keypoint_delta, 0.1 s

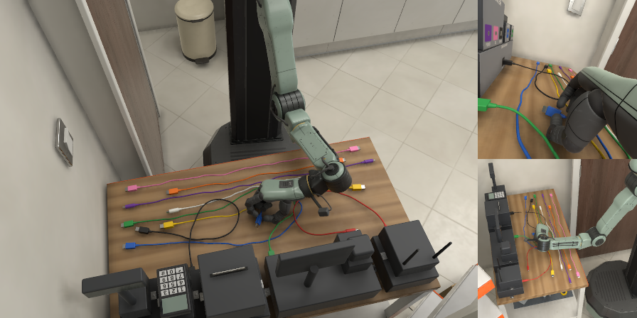R 45 1099 506, -42 85 -30, -90 -36 26, 5, tips 23 39 128, 24 75 130, 8 52 90, -13 49 80. Base. Camera 1108, -1 84 55, 100 2 0

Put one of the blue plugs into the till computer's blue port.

R498503501495498501503501498t500504500i500500500m500500500r500500500 B500500500
